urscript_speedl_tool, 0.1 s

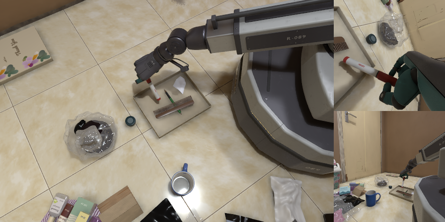R -75 828 508, -22 91 34, -77 4 -63, 2, tips 18 29 104, 19 59 104, 7 33 70, -8 29 64, -17 31 56. Camera 946, 1 92 40, 100 -2 0

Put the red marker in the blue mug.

speedl(in_tool([0.000, 0.000, 0.000, 0.00, 0.00, 0.00]), a=5)
rq_move(255)
set_thumb([0.000, 0.012, -0.009])
set_index([0.003, -0.010, -0.010])
set_middle([0.000, 0.000, 0.000])
set_ring([0.000, 0.000, 0.000])
set_little([0.000, 0.000, 0.000])
